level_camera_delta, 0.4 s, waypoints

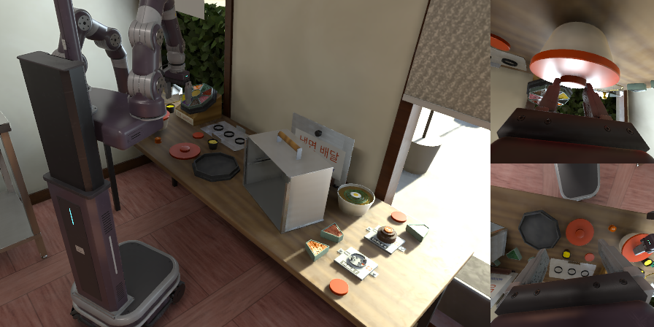R -258 637 1524, 0 100 0, -88 0 48, 94. L -433 830 1802, 38 65 66, -87 0 50, 44. Base. Camera 946, 2 53 85, 100 -5 0

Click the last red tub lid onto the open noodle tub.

R501529509505496499495 L500476499500500500490
